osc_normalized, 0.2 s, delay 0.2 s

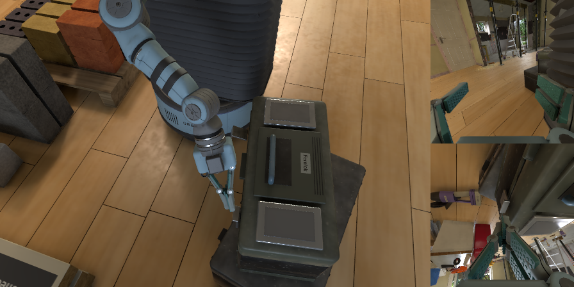R 309 -657 477, 39 -42 -82, 88 45 18, 0. L 252 288 498, 80 -59 -7, -59 -79 -17, 120. Camera 399 -924 1112, -22 53 -82, 94 34 -4

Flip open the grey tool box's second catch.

[0.055, -0.019, -0.096, 0.000, 0.000, 0.000, 1.00, 0.000, 0.000, 0.000, 0.000, 0.000, 0.000, -1.00]
